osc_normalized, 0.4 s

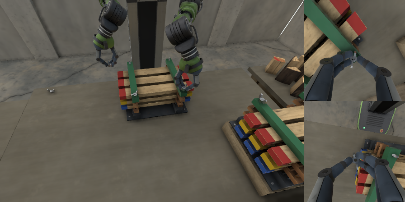R 299 -260 182, -1 0 -100, -24 97 0, 8, tips 0 -13 145, 12 11 147, -12 13 147. L 524 67 180, 0 -1 -100, 71 71 -1, 10, tips 0 14 146, 12 -12 147, -12 -13 147. Base. Camera 969 -178 629, -64 14 -75, 19 98 3

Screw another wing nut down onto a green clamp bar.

[0.000, 0.000, 0.000, 0.000, 0.000, 0.000, 1.00, 0.000, 0.000, 0.000, 0.000, 0.000, 0.000, 0.000, 0.000, 0.000, -0.022, -0.183, 0.022, 0.000, 0.000, 0.000, 0.46, 0.000, 0.076, 0.001, 0.000, -0.090, 0.002, 0.000, -0.076, 0.001, 0.000, 0.000, 0.000]
